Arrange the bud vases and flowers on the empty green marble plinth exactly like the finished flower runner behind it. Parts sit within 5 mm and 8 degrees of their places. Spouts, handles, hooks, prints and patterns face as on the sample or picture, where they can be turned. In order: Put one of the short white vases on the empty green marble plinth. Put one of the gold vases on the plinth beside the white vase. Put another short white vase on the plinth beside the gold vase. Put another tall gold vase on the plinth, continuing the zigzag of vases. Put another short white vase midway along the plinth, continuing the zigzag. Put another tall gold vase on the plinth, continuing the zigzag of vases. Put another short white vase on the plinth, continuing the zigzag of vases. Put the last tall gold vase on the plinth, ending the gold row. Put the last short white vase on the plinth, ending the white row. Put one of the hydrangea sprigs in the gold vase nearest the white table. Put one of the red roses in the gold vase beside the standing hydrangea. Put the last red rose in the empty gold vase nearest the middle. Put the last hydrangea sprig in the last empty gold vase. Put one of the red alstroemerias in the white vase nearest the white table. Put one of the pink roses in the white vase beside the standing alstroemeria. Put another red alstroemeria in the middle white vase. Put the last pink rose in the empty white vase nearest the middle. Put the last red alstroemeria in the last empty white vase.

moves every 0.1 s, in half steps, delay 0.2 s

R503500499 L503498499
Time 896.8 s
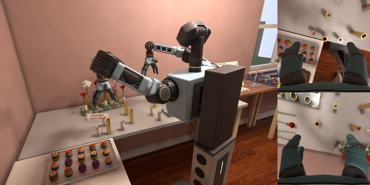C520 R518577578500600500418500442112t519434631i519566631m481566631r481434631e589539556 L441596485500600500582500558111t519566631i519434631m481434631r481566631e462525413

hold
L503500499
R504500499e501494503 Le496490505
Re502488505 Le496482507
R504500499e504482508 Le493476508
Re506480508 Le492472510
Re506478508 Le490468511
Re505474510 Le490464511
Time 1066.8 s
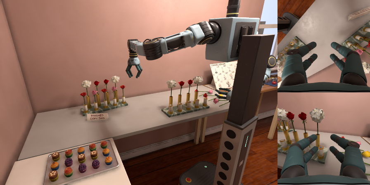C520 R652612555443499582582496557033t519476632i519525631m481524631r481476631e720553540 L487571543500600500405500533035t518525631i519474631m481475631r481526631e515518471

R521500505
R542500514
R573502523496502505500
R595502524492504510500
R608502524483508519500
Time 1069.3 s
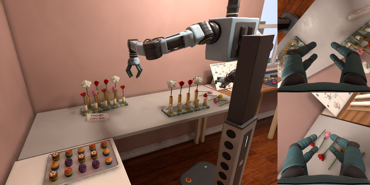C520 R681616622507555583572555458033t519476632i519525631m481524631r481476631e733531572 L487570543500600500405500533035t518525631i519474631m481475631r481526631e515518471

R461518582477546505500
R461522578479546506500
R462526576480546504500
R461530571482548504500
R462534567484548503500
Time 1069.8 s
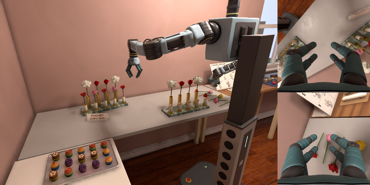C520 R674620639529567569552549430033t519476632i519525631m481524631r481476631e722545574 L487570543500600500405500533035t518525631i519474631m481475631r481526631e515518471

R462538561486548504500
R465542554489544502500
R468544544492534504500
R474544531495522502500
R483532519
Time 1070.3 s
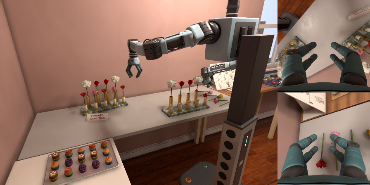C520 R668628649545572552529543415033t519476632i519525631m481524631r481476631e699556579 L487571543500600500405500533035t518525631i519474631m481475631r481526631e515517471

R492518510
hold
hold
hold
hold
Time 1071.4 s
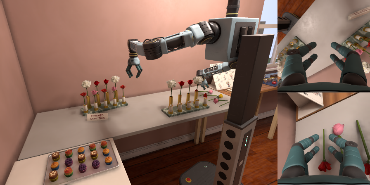C520 R664636653547573549525543413021t519482632i519519631m481519631r481481631e686558582 L487570543500600500405500533035t518525631i519474631m481475631r481526631e515517471

R484544516t500506500i500494500m500495500r500505500
R490530511t500506500i500494500m500495500r500505500
R494518506t500506500i500494500m500495500r500505500
Rt500506500i500494500m500495500r500505500
Ri500494500m500495500r500505500
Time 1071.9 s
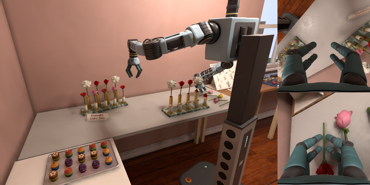C520 R661645657548573549525543413003t519491632i519510631m481512631r481488631e674557584 L487571543500600500405500533035t518525631i519474631m481475631r481526631e515517471

R503498499500498500500t500502499m500497500r500501500
Rt500504498i500494497m500495498r500505498
Rr500505497
Rt500505498
hold
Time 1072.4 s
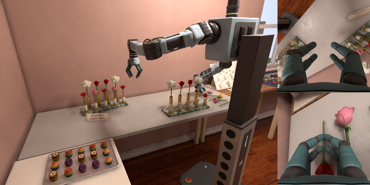C520 R661646657547573550526542413000t519494632i519507632m481509631r481490631e673557584 L487571543500600500405500533035t518525631i519474631m481475631r481526631e515517471

Rt500504498
hold
Rt500503498e499494508
Ri500495497
R503488499
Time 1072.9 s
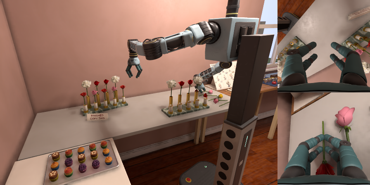C520 R661646657547573550526542413000t519495631i519507631m481509631r481490631e673557584 L487571543500600500405500533035t518525631i519474631m481475631r481526631e515517471

R503464499501500503500
R503434491t500503499
R505404479t500502499
R505390455i500496498e604488493
R504390425
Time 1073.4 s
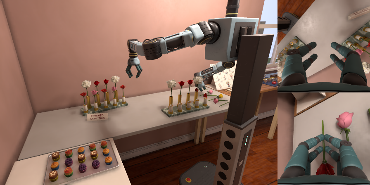C520 R661638656546573550525543413000t519495631i519507631m481509631r481490631e683557584 L487571543500600500405500533035t518525631i519474631m481475631r481526631e515517471

R503406398502506505500
R500424375506512513500
R498444362511518518500
R495460354513520523500
R492474349514520526500
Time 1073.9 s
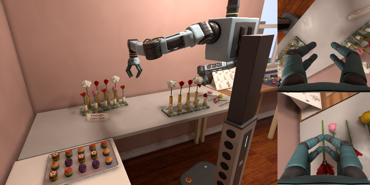C520 R660620637544574551519547414000t519495631i519508631m481509631r481490631e703555579 L487571543500600500405500533035t518525631i519474631m481475631r481526631e515517471

R488482348514520528500
R485490347511518529500
R480496347511516531500
R476498348510514533500t500502499
R469500348507512534500
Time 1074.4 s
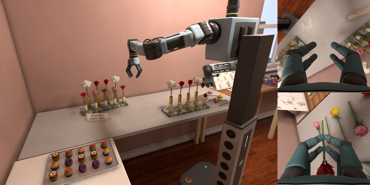C520 R657616608535577553499557417000t519495631i519508631m481509631r481490631e711556566 L487571543500600500405500533035t518525631i519474631m481475631r481526631e515517471

R464502350507510534500
R459502353505508535500
R452502357505506535500
R444500360502504537500
R434496365502504539500
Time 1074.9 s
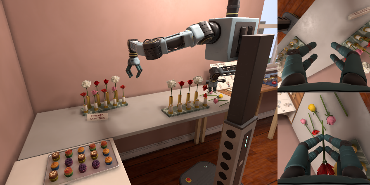C520 R648617575518581555478558421000t519495631i519508631m481509631r481491631e714558552 L487571543500600500405500533035t518525631i519474631m481475631r481526631e515517471

R426492371500502538500
R417488377499500540500
R408484384497500541500
R401482392494498542500
R394478401492498542500t500501499
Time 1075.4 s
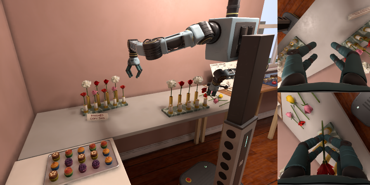C520 R634615553499583555464551422000t519495631i519508631m481509631r481491631e708560539 L487571543500600500405500533035t518525631i519474631m481475631r481526631e515518471

R387476411490496543500i500497499
R379474421490496543500
R375472432487496544500t500502499
R369472443485494545500i500497498
R365472456482494547500
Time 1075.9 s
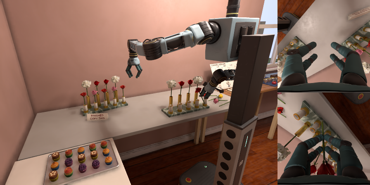C520 R610611535475583550453535419000t519494630i519508631m481509631r481491631e697563530 L487571543500600500405500533035t518525631i519474631m481475631r481526631e515518472

R360472469482492547500
R359474486480494546500
R359478505479494543500
R364486528482494534500
R373494550
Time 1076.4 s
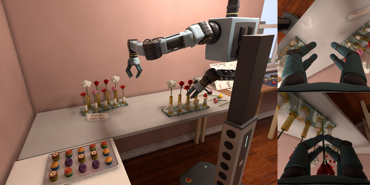C520 R582605528449576539449509415000t519494630i519508630m481509631r481491631e683565529 L487571543500600500405500533035t518525631i519474631m481474631r481526631e515518472

R395500561494496511500e417506539
R424504561e434504539
R453506550
R478504535
R491502520
